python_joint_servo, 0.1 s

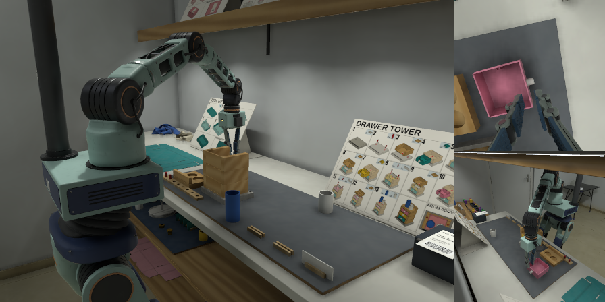R joints -32 64 -2 55 1 61 -62, 595 342 88, 0 -1 -100, 100 5 0, 22. Torso joints 404. Base. Camera -213 -849 466, 53 81 -24, 83 -55 -1
arm.servo_j([-0.559, 1.114, -0.026, 0.962, 0.019, 1.067, -1.087])
arm.gripper.move(0.022)
torso.move(0.404)
base.move(0.000, 0.000, 0.000)

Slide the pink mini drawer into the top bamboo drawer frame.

arm.servo_j([-0.559, 1.120, -0.025, 0.969, 0.019, 1.052, -1.087])
